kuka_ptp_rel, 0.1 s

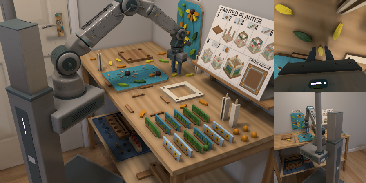R joints 26 50 -1 78 1 51 -15, 613 -273 26, 1 0 -100, -20 -98 0, 30. Torso joints 470. Base. Camera -777 -992 739, 72 51 -48, 58 -82 -1

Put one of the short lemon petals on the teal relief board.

PTP_REL {A1 -0.03, A2 0.14, A3 -0.01, A4 0.20, A5 0.00, A6 -0.36, A7 0.02}
